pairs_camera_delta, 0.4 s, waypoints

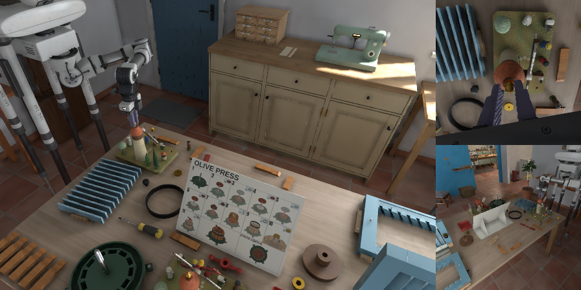R -372 -102 1256, -3 77 64, 21 -62 75, 19. Base. Camera 972, 2 -77 -64

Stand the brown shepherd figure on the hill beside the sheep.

position x=+1 y=-11 z=-8 rotation rx=+0.0 ry=-0.2 rz=-0.2 | base forward=+0 left=+0 turn_left=+0.0
